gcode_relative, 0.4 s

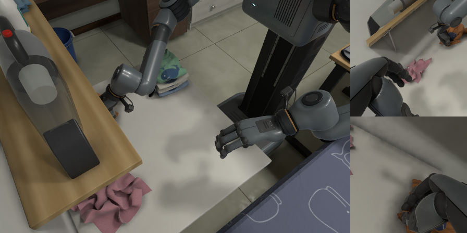R 745 -118 756, 1 1 -100, 91 -41 0, 0, tips 18 41 121, 24 57 124, 6 58 124, -13 54 121. L 506 255 899, 29 -15 -94, -86 39 -33, 70, tips 17 -4 124, 28 -90 125, 6 -90 125, -17 -91 121. Base. Camera 827 426 1496, -33 -47 -82, -81 58 0

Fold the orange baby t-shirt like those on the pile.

T1 G91 G1 X-5.9 Y4.1 Z11.2 A-0.4 B-0.7 C0.3 S0.0
T2 G91 G1 X0.0 Y0.0 Z0.0 A0.0 B0.0 C0.0 S69.6
